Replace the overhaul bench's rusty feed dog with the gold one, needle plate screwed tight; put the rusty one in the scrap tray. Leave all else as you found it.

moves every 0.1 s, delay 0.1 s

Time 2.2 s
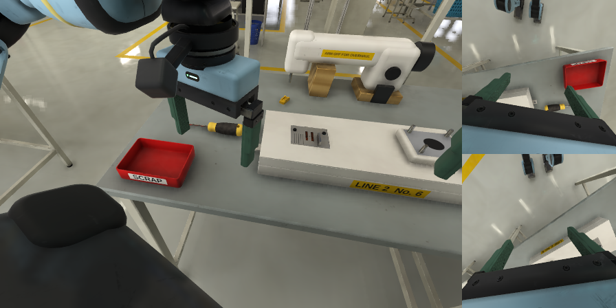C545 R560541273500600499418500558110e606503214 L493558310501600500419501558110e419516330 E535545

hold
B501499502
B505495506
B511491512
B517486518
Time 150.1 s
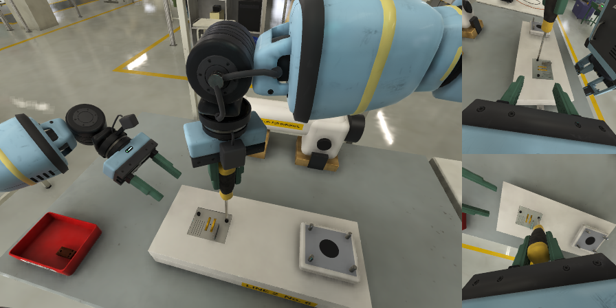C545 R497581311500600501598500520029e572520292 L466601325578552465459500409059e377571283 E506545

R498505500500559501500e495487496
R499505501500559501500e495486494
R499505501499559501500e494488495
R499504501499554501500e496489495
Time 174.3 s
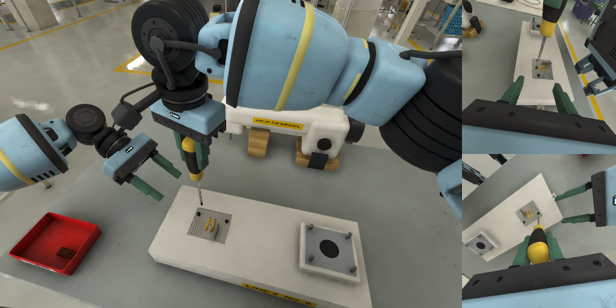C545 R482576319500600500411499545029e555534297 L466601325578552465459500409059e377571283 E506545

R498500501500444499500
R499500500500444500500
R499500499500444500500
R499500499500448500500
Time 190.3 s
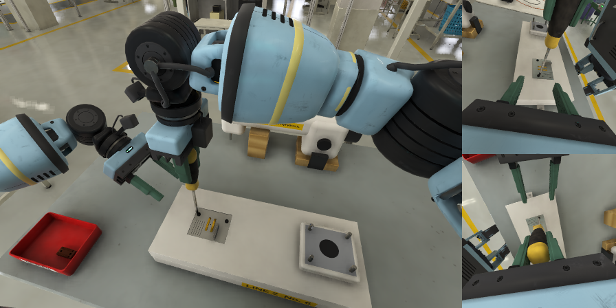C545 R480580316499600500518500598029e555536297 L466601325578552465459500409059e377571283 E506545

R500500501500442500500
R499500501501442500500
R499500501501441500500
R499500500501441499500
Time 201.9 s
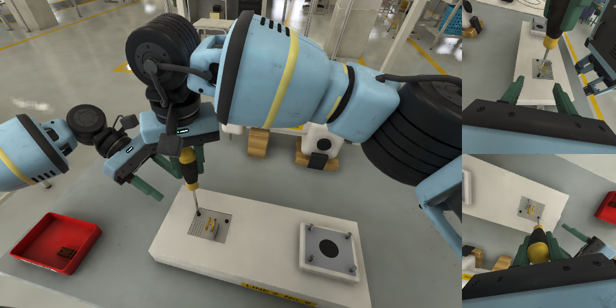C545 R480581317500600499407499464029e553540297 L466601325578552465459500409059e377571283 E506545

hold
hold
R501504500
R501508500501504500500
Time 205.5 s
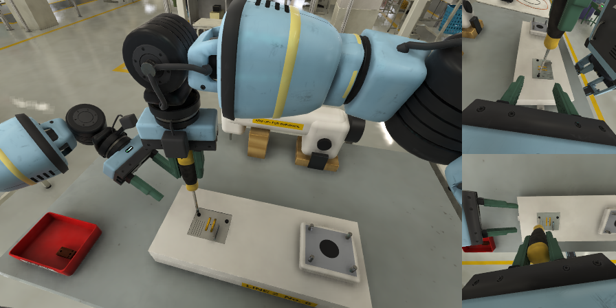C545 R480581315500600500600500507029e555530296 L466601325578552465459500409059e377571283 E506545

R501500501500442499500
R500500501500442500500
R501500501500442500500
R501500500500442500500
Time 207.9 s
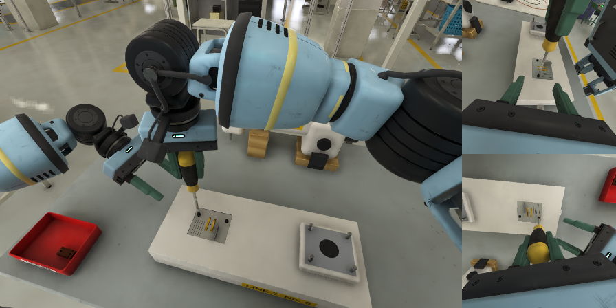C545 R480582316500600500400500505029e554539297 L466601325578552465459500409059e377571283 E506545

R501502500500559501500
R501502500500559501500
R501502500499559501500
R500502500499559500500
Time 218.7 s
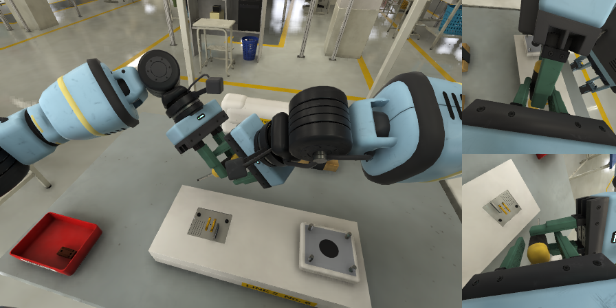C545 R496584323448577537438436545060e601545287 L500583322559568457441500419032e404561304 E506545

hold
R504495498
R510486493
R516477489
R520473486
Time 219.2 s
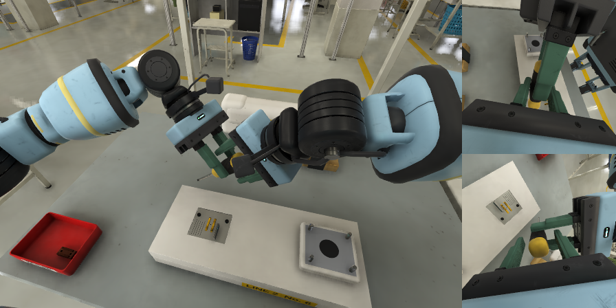C545 R499580321448577537438436545060e603544286 L500583321559568457441500419032e404561304 E506545

R524474485 L494504501501499502500
R528478486 L483511504503498507500
R532484487500500500500 L469518507505496512500
R536489488e531496471 L458524510507495516500
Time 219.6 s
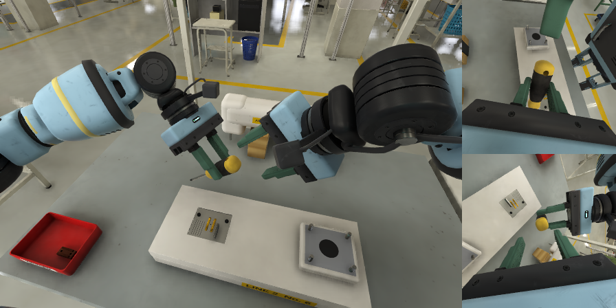C545 R511570315448577537438436545060e613539279 L495586323555574460443498418032e402561304 E506545

R538492489 L451529511508495518500
R538493489 L450531511508494518500e477491488
R534494490 L451532511508493518500e478493488
R527495493 L452532511509494517500e481496488
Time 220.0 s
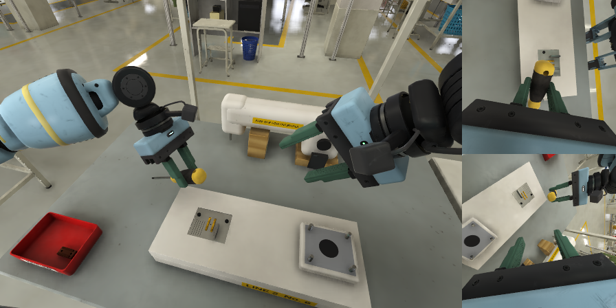C545 R527566310447576538438435545060e626538265 L474600328536590474452495413032e392558299 E506545

R517497496 L452533511509494517500
R507499498 L453533511509493516500
L455534510509494516500
L456533510509494515500
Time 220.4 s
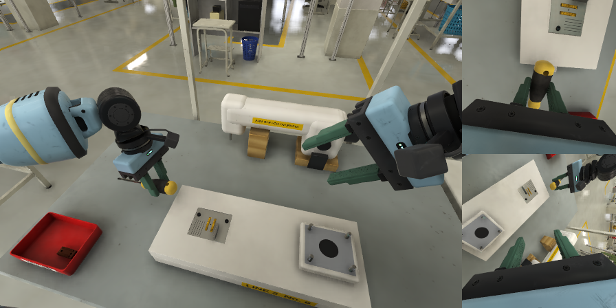C545 R533565308447576537438435545060e632539257 L454614333515598490462496408032e384557293 E506545

L466530508507495512500
L480526504504497507500
L491523502502499503500
L497521501501499501500e501505500
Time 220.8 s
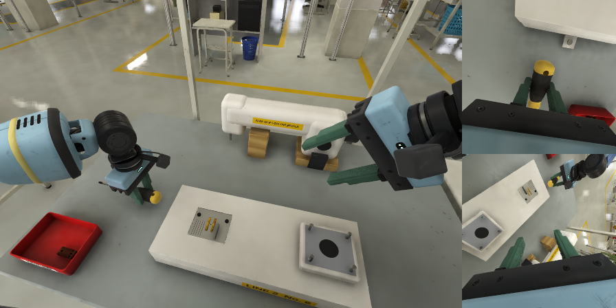C545 R533565308447576537438435545060e632539257 L441627336501600499468499405032e380560290 E506545

L500517500
L500512500
L500507499
hold
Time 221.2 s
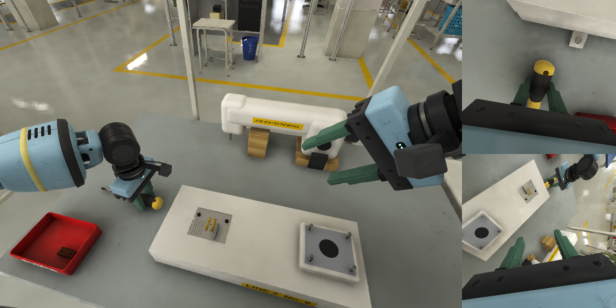C545 R533565308447576537438435545060e632539258 L441633336500600500469500405032e381563290 E506545

hold
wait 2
L500500500500500500500
hold
hold
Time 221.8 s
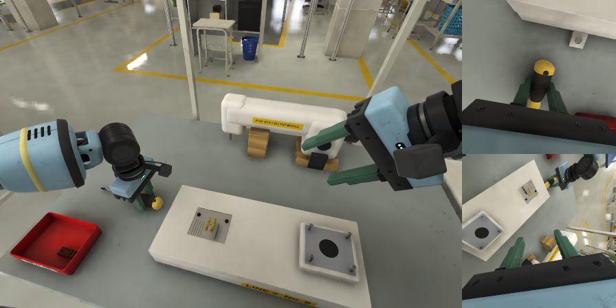C545 R533565308447576537438435545060e632539258 L441633336500600500469500405032e381562290 E506545

hold
L500500500500500500514
hold
hold
hold
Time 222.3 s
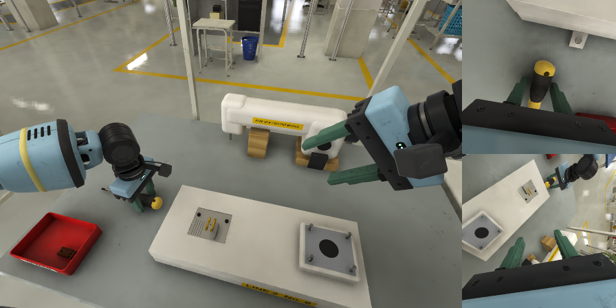C545 R533565308447576537438435545060e632539257 L441633336500600500469500405046e381563290 E506545

L500497500
L500490500
L500482499
L500477497
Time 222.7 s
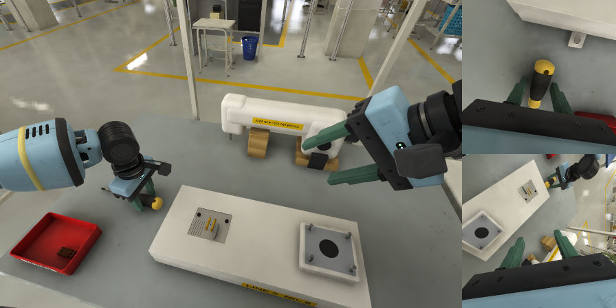C545 R533565308447576537438435545060e632539257 L441631336500600500469500405046e381562289 E506545

L500473494
L499468487
L498465481
L498464479e489483491
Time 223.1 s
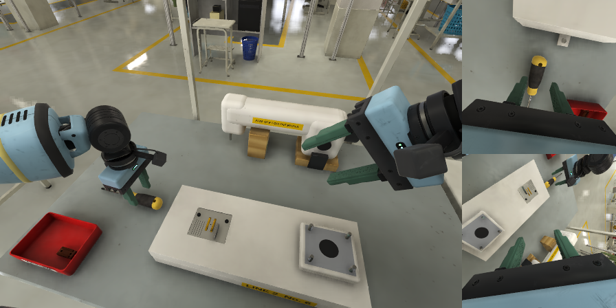C545 R533565308447576537438435545060e632539257 L441619332500600500469500405046e378558288 E506545

L498468480
L498476485
L499485491
hold
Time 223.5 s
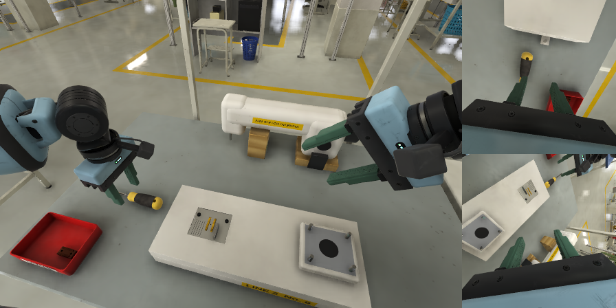C545 R533565308447576537438435545060e632539258 L440606324500600501469501405046e373552284 E506545

L500499499
hold
hold
hold
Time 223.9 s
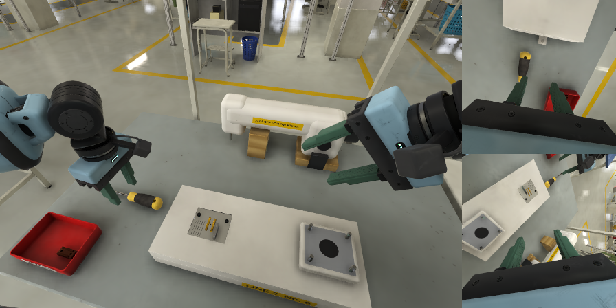C545 R533565308447576537438435545060e632539257 L439604323500600500469500405046e373551284 E506545

hold
hold
hold
hold
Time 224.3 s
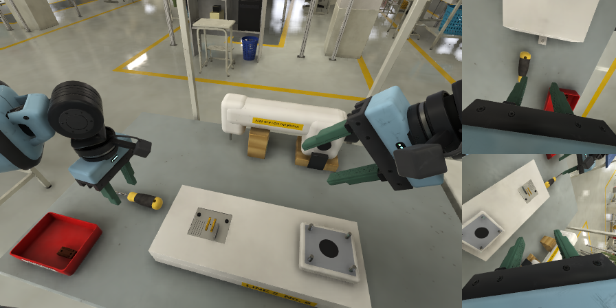C545 R533565308447576537438435545060e632539257 L439604323500600500469500405046e373551284 E506545

hold
hold
hold
hold
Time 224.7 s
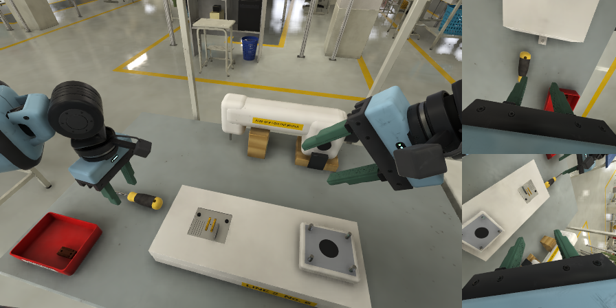C545 R533565308447576537438435545060e632539258 L439604323500600500469500405046e373551284 E506545

done
